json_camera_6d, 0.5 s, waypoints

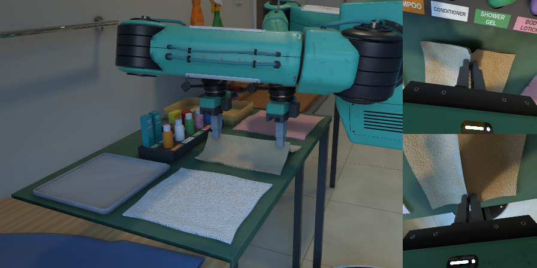R 217 22 1027, 5 94 33, 50 -31 81, 5. L 47 -1 1124, 5 94 33, 50 -31 81, 5. Base. Camera 1173, -6 -94 -33
{"right": {"position": [0.217, 0.022, 1.027], "rotation": [-0.867, -0.126, 0.483, 0.496, -0.314, 0.810], "gripper": 0.005}, "left": {"position": [0.047, -0.001, 1.124], "rotation": [-0.863, -0.125, 0.489, 0.502, -0.308, 0.808], "gripper": 0.005}, "base": [0.000, 0.000, 0.000]}

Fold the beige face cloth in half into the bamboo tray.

{"right": {"position": [0.214, -0.032, 1.008], "rotation": [-0.867, -0.124, 0.483, 0.496, -0.315, 0.809], "gripper": 0.005}, "left": {"position": [0.044, -0.055, 1.105], "rotation": [-0.863, -0.124, 0.489, 0.502, -0.308, 0.808], "gripper": 0.004}, "base": [0.000, 0.000, 0.000]}
